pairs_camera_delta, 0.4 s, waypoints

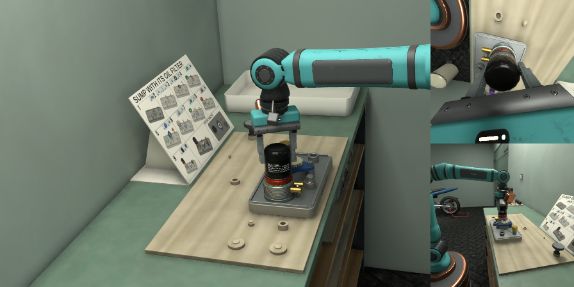R 154 31 1445, 9 91 41, -99 13 -5, 66. Camera 788, -10 -91 -41

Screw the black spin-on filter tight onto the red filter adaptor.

position x=+0 y=+0 z=+0 rotation rx=+1.7 ry=+16.8 rz=+7.5 grip=-10
